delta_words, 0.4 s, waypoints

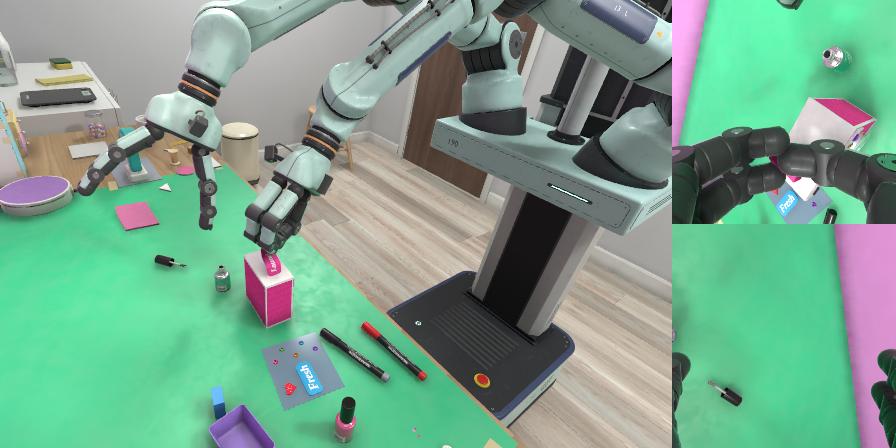R -267 328 530, -36 83 -42, -81 -50 -31, 152, tips 0 -92 176, 15 90 178, -15 90 178. L -85 382 497, -42 78 -46, 29 60 75, 0, tips 0 7 157, 15 -5 158, -15 -10 161. Camera 515, 5 55 84, 100 -8 0

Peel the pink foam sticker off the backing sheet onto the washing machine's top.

R right 0 tipaway 0t500502501i500500500m500500500 L left 5 down 16 away 8 tipaway 12 tipleft 5t500494497i500504498m500507496
